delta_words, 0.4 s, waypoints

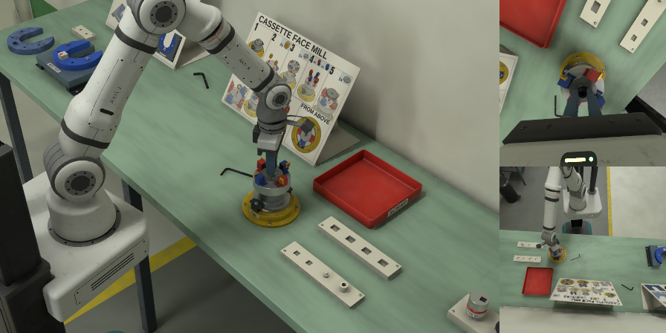R 63 1116 1357, 2 100 -1, -24 0 -97, 15. Camera 1255, 0 64 77, 100 -1 0

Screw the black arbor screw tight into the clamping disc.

R left 1 away 1 tipaway 1 cw 58 close 15
